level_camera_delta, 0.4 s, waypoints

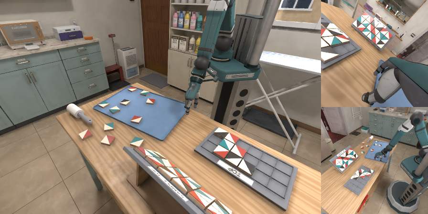R 160 479 654, 7 100 -6, -65 0 -76, 39, tips 15 9 125, 15 84 126, 6 43 74. Base. Camera 554, 0 58 82, 100 1 0

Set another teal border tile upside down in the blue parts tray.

R380500614523488530499i500500500m500500499 B500500500
